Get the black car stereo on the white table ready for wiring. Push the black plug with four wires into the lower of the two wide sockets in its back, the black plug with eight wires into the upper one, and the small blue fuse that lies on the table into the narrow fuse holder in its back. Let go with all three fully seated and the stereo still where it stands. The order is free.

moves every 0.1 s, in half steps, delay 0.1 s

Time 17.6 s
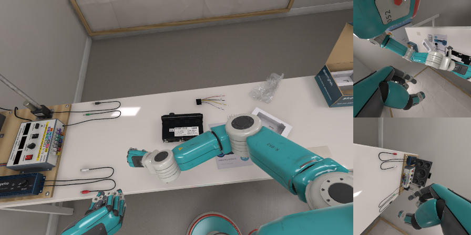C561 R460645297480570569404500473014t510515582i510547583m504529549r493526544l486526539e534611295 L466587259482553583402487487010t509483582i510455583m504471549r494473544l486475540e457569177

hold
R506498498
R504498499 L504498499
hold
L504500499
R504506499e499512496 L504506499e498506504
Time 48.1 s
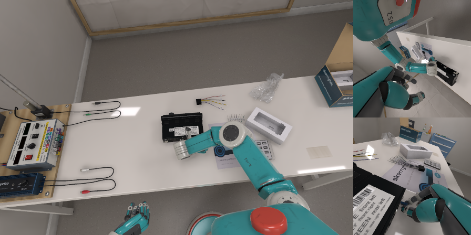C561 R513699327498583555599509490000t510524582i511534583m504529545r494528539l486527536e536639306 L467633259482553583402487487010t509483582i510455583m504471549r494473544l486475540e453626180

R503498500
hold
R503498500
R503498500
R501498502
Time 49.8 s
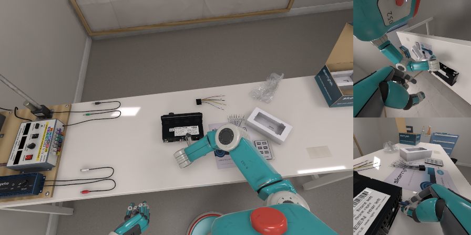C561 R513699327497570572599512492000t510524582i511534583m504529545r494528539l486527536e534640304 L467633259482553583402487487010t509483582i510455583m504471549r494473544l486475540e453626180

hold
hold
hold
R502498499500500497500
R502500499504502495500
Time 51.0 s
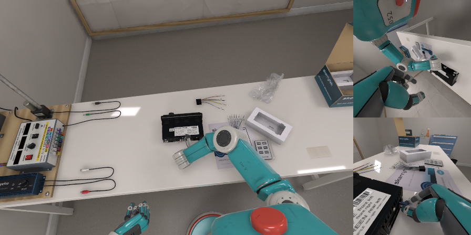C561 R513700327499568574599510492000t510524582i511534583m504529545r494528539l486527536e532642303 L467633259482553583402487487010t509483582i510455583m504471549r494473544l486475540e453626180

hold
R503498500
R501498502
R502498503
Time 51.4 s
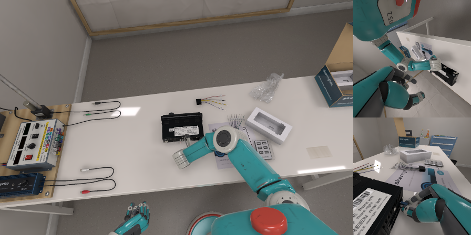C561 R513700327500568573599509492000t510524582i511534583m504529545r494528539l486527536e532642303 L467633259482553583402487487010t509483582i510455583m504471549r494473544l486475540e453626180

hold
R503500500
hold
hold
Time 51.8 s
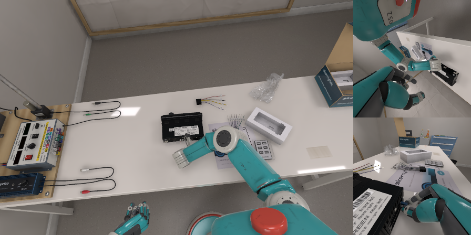C561 R513700328500568573599509492000t510524582i511534583m504529545r494528539l486527536e532642303 L467633259482553583402487487010t509483582i510455583m504471549r494473544l486475540e453626180

R503498498
R504500495
hold
R502500496
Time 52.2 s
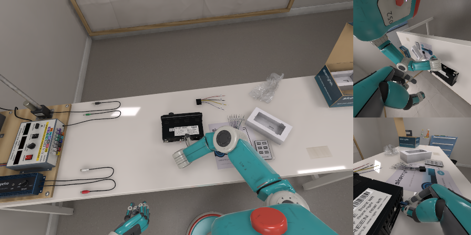C561 R513700328500568573599509492000t510524582i511534583m504529545r494528539l486527536e532642303 L467633259482553583402487487010t509483582i510455583m504471549r494473544l486475540e453626180

hold
hold
R503498500
hold
hold
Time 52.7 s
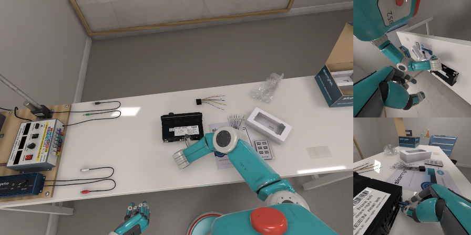C561 R513700327500568573599509492000t510524582i511534583m504529545r494528539l486527536e532642303 L467633259482553583402487487010t509483582i510455583m504471549r494473544l486475540e453626180

hold
R502500499503498500500
hold
R503500500
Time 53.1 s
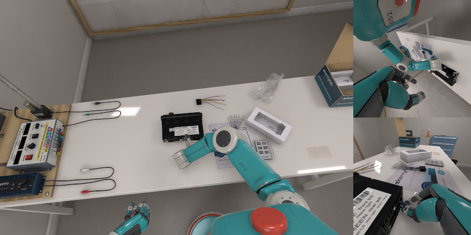C561 R513700328499567574599509493000t510524582i511534583m504529545r494528539l486527536e532642303 L467633259482553583402487487010t509483582i510455583m504471549r494473544l486475540e453626180

R504498502
hold
hold
hold
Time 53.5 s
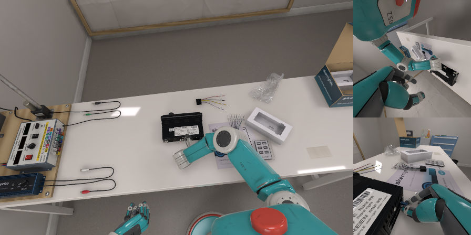C561 R513700328499567574599509493000t510524582i511534583m504529545r494528539l486527536e532642303 L467633259482553583402487487010t509483582i510455583m504471549r494473544l486475540e453626180

R502500499499498498500
R502500499500496497500
hold
R502498499
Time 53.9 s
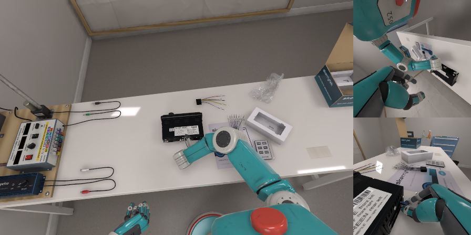C561 R513700328499567574600508494000t510524582i511534583m504529545r494528539l486527536e532642303 L467633259482553583402487487010t509483582i510455583m504471549r494473544l486475540e453626180

hold
hold
hold
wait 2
R501498502
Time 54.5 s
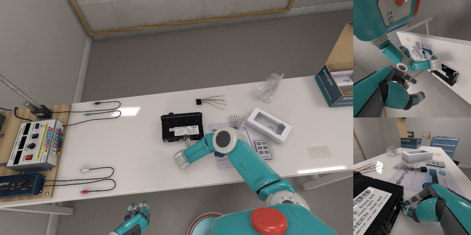C561 R513700328499567574600508494000t510524582i511534583m504529545r494528539l486527536e532642303 L467633259482553583402487487010t509483582i510455583m504471549r494473544l486475540e453626180

hold
hold
R503500500
hold
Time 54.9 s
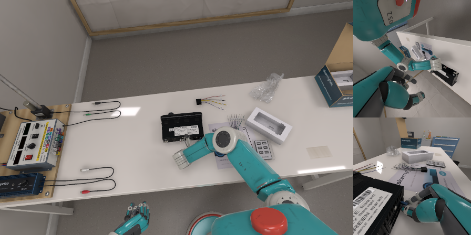C561 R512700328499567574600508494000t510524582i511535583m504529545r494528539l486527536e532642303 L467633259482553583402487487010t509483582i510455583m504471549r494473544l486475540e453626180

hold
R503498498
R505498496
R506500495
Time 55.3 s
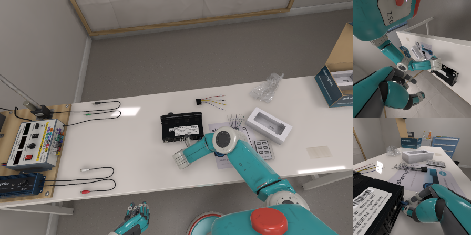C561 R513700328499567574600508494000t510524582i511535583m504529545r494528539l486527536e532642303 L467633259482553583402487487010t509483582i510455583m504471549r494473544l486475540e453626180

R505500494
hold
R503498498
hold
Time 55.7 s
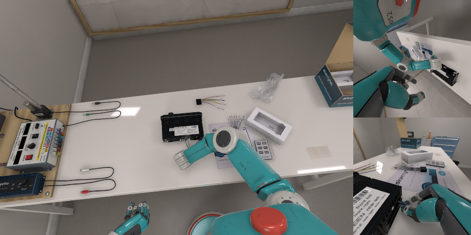C561 R513700328499567574600508495000t510524582i511534583m504529545r494528539l486527536e532642303 L467633259482553583402487487010t509483582i510455583m504471549r494473544l486475540e453626180

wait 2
R503498500
R502498503
hold
R501498502
hold
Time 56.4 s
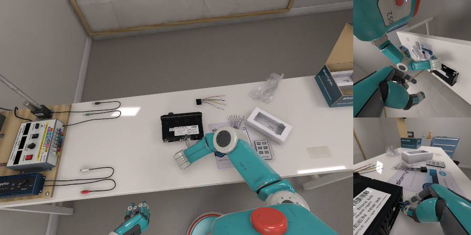C561 R513700328499567574600508494000t510524582i511534583m504529545r494528539l486527536e532642303 L467633259482553583402487487010t509483582i510455583m504471549r494473544l486475540e453626180

R503498500
hold
hold
R503500500
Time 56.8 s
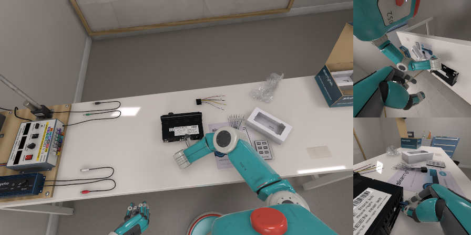C561 R513700328499567574600508495000t510524582i511534583m504529545r494528539l486527536e532642303 L467633259482553583402487487010t509483582i510455583m504471549r494473544l486475540e453626180

R501500502
hold
hold
hold
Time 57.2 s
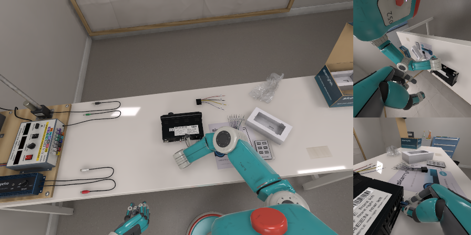C561 R513700329499567574600508494000t510524582i511535583m504529545r494528539l486527536e532642303 L467633259482553583402487487010t509483582i510455583m504471549r494473544l486475540e453626180

Rt501504499i500497499
Rt499500500i500501500
Rt500498500i500502501
Rt500496500i500504501
Rt500492500i499511500m500500501r500500501l500500501
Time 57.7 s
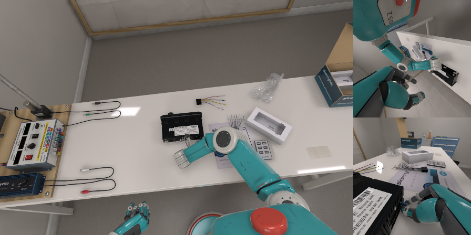C561 R513700329499567574600508494000t509522583i511535583m504529545r494528539l486527536e532642303 L467633259482553583402487487010t509483582i510455583m504471549r494473544l486475540e453626180

Rt500495499i499508499m500500502l500499502
Rt500499500i499505499m500499503
Rr500500501l500499502
Rm500500501l500500501
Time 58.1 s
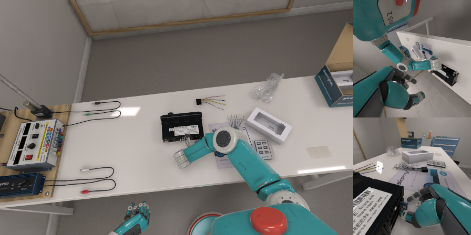C561 R513700329499567574600508495009t509517582i510544583m504529547r494528540l486526537e532642303 L467633259482553583402487487010t509483582i510455583m504471549r494473544l486475540e453626180

Ri500499500m500500501r500500501l500500501
Rr500500501l500500501
Rr500499502
hold
R503490490
R504472472
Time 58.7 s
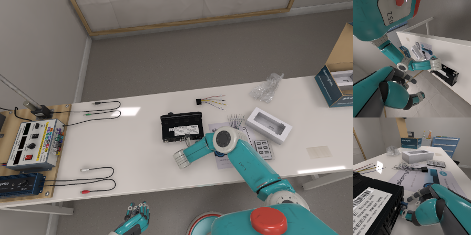C561 R513700329499567574600508495008t510518583i510543583m504528549r494527543l486526539e532642303 L467633259482553583402487487010t509483582i510455583m504471549r494473544l486475540e453626180

R505456466503504508500
R503448478507512517500
R502450493513516525500
R500458503516518528500
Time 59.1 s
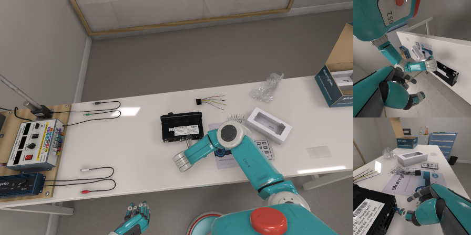C561 R513691324497564577598516490008t510518583i510543583m504528549r494527543l486526539e534637305 L467633259482553583402487487010t509483582i510455583m504471549r494473544l486475540e453626180

R500466507514520529500
R500468507514520529500
R500470507514520529500
R499472508514520529500
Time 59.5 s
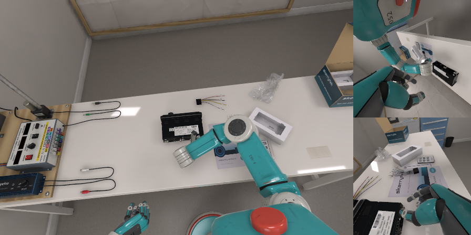C561 R513683325496554584590538480008t510518583i510543583m504528549r494527543l486526539e539633307 L467633259482553583402487487010t509483582i510455583m504471549r494473544l486475540e453626180

R499474508514522529500
R499474508514522529500
R499474508514522529500
R499476508511522529500
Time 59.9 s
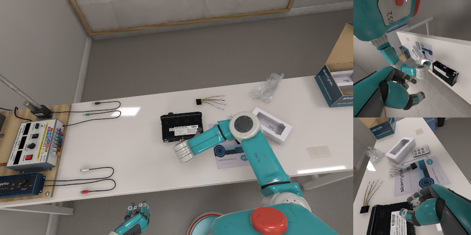C561 R512678328499545589576559471008t510518583i510543583m504528549r494527543l486526539e542631308 L467633259482553583402487487010t509483582i510455583m504471549r494473544l486475540e453626180

R499476508511522529500
R499476508513522528500
R498476507513522528500
R498478507511524529500
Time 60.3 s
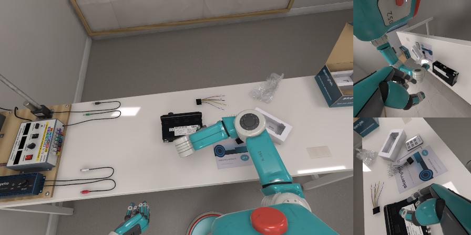C561 R511673330506537593557575467008t510518583i510543583m504528549r494527543l486526539e545630309 L467633259482553583402487487010t509483582i510455583m504471549r494473544l486475540e453626180

R499478508510524527500
R499478508510524527500
R499478508510524527500
R499478508510524527500e503488500
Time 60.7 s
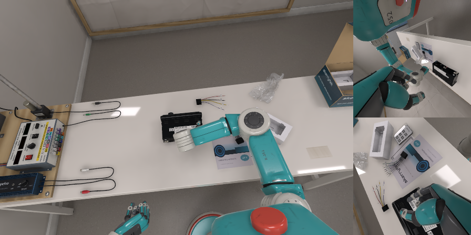C561 R511668332515532594534587465008t510518583i510543583m504528549r494527543l486526539e546628309 L467633259482553583402487487010t509483582i510455583m504471549r494473544l486475540e453626180

R498478507510524527500
R498478507508526528500
R499480508508526528500
R499480508508526528500
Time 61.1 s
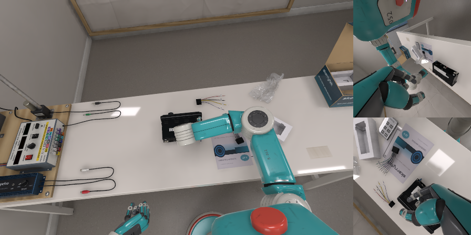C561 R510664334526530592509594467008t510518583i510543583m504528549r494527543l486526539e548626309 L467633259482553583402487487010t509483582i510455583m504471549r494473544l486475540e453626180

R499480508510526527500
R499480508509526526500
R496480508507526527500
R496480508507526527500
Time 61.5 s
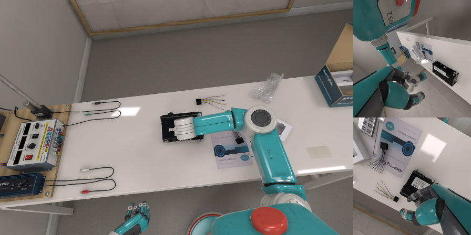C561 R510660336538530588484595474008t510518583i510543583m504528549r494527543l486526539e549626309 L467633259482553583402487487010t509483582i510455583m504471549r494473544l486475540e453626180

R499482508507526527500
R499482508507526527500
R499482508506526528500
R499482508506526528500
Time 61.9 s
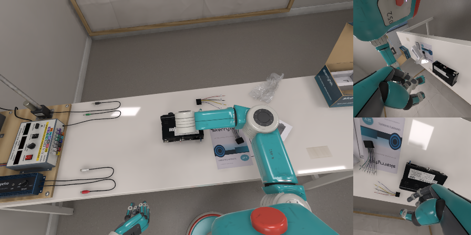C561 R509656338548534581462591485008t510518583i510543583m504528549r494527543l486526539e549625309 L467633259482553583402487487010t509483582i510455583m504471549r494473544l486475540e453626180

R499482508506526525500
R499482508506526525500
R499482508505526526500
R499482508505528526500
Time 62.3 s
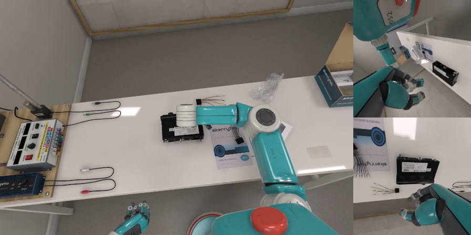C561 R509653340555541573443582497008t510518583i510543583m504528549r494527543l486526539e550624309 L467633259482553583402487487010t509483582i510455583m504471549r494473544l486475540e453626180

R499484508506528528500
R499484508506526528500
R499484508505526526500
R499484508505528526500
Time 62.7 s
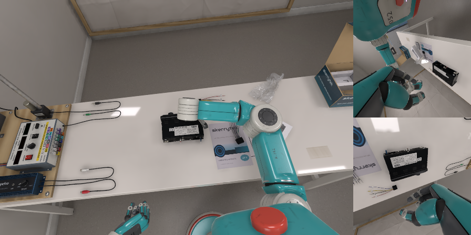C561 R508650342560550563429569513008t510518583i510543583m504528549r494527543l486526539e550624309 L467633259482553583402487487010t509483582i510455583m504471549r494473544l486475540e453626180

R499484508505528526500
R500484507503526528500
R500486507502526526500
R500486507503528525500
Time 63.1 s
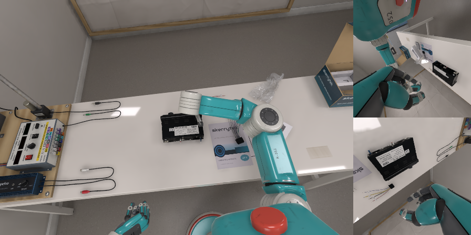C561 R508647344560562550421552532008t510518583i510543583m504528549r494527543l486526539e551623309 L467633259482553583402487487010t509483582i510455583m504471549r494473544l486475540e453626180

R499486508505528526500e496490498
R500486510503526528500
R502486509503526528500
R500486507502528526500
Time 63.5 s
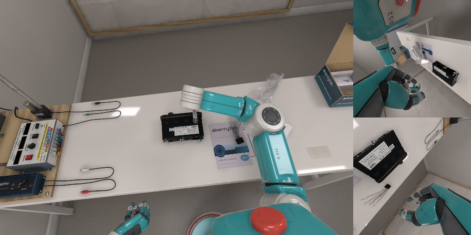C561 R507644346557571541420537547008t510518583i510543583m504528549r494527543l486526539e551622309 L467633259482553583402487487010t509483582i510455583m504471549r494473544l486475540e453626180

R500488507502528526500
R500488507503528528500
R502488509503526528500 L510502507
R502488509502526526500 L526506525
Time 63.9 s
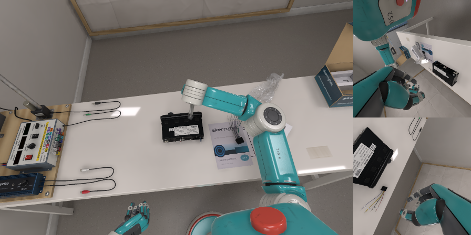C561 R507642348550581532426521564008t510518583i510543583m504528549r494527543l486526539e552622309 L467633259482553583402487487010t509483582i510455583m504471549r494473544l486475540e453626180

R502490509502528526500 L541512546
R500492507500528527500 L553516563
R503492508500526527500 L562518571502500499500
R503490508502526526500 L567520575
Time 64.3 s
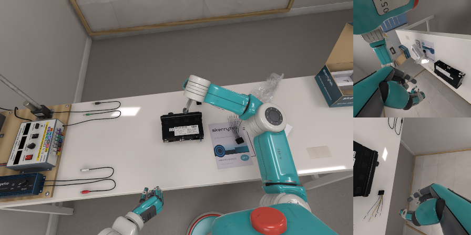C561 R506641350538589523437507578008t510518583i510543583m504528549r494527543l486526539e552622309 L476636270482553583402487487010t509483582i510455583m504471549r494473544l486475540e451625189

R502490506503528528500 L567520575502500499500
R502490506501528529500 L568520576
R502492506500526527500 L568520576502500499500
R499494506500526527500 L567520575
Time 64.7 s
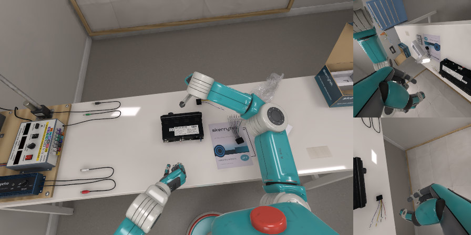C561 R506639352524595518454495589008t510518583i510543583m504528549r494527543l486526539e553623309 L490640287483553583402488487010t509483582i510455583m504471549r494473544l486475540e452622209

R499496506500526527500 L565520572502500499500
R501496504502526526500 L562518568
R501496504502526526500 L555516561502500499500e545508569
R501496504502524526500 L549514553e547508560
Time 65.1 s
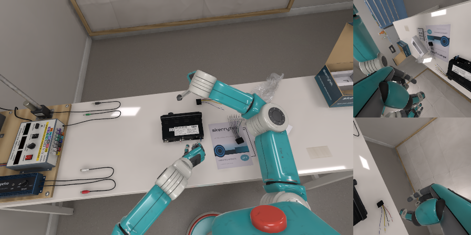C561 R505639354508598516473487596008t510518583i510543583m504528549r494527543l486526539e554623309 L504644303483553583401489488010t509483582i510455583m504471549r494473544l486475540e460622227

R501498502501522524500 L540512545e543510548
R501498502500520520500 L535510534502500499500e538508539
R500498500500518517500 L524506522e526510525
R500498500501514514500
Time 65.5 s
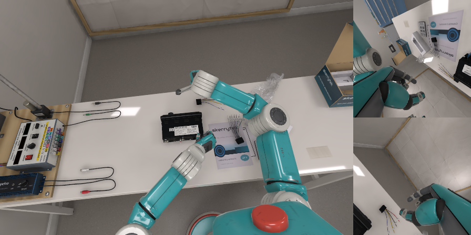C561 R505638356494599516491484598008t510518583i510543583m504528549r494527543l486526539e555624309 L512647313484552584401489488010t509483582i510455583m504471549r494473544l486475540e469623238

R500500497500508510500 L503500498
R500498497501504504500
hold
R502498496
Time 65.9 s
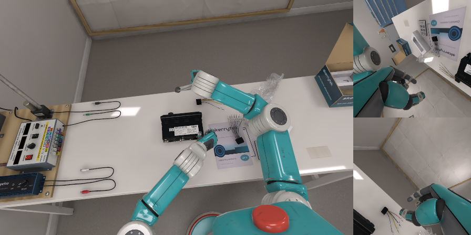C561 R505638356489598516498483599008t510518583i510543583m504528549r494527543l486526539e555624309 L512647314484552584401490488010t509483582i510455583m504471549r494473544l486475540e471624239

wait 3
R501498494
R500498493 L498498491
R500498493
hold
R501498494 L502498493
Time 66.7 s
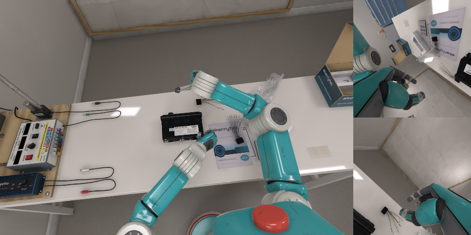C561 R505638356489598516498483599008t510518583i510543583m504528549r494527543l486526539e555624309 L512647313484552584401490488010t509483582i510455583m504471549r494473544l486475540e471624239

hold
hold
Rt504502500i500504500m500500501 L501500494
Rt521511497i500515500m500501511r500499506l501500501
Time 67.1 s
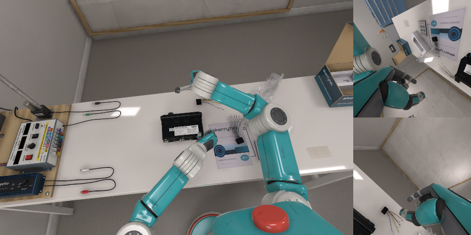C561 R505638356489598516498483599008t510519583i510544583m504528549r494527543l486526539e555624309 L512647313484552584401490488010t509483582i510455583m504471549r494473544l486475540e470624239

Rt532523488i502535494m498522531r498507524l500500511
Rt529534478i504541486m498557527r496536535l494516527
Rt510537471i506532483m499569505r493564517l487545523
Rt495529477i506517487m501550487r496561495l486552505
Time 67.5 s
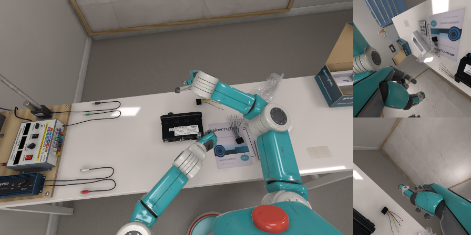C561 R505638356489598516498483599019t546545567i513582575m502566584r490546577l484532561e555624309 L512647313484552584401490488010t509483582i510455583m504471549r494473544l486475540e470624239

Rt493515488i504506495m501516490r500530489l492533494
Rt498505495i501499501m501502498r501508493l499510495
Rt499501500i499487508m500492505r501498501l501503498
Rt501498501i498472508m500478508r501486507l502495502
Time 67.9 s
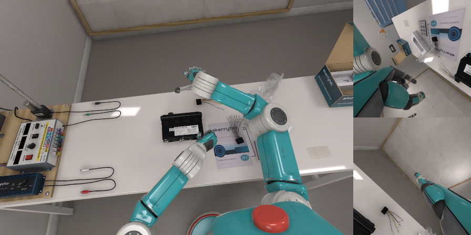C561 R505638356489598516498483599017t541566550i517591568m503597571r489591568l473575562e555624309 L512647313484552584401490488010t509483582i510455583m504471549r494473544l486475540e470624239

Rt500498503i498467501m500465504r502471507l504483504
Rt501498502i499475495m500470499r502468501l504476502
Rt502498501m500481494r501477496l504477496
Rl502487496
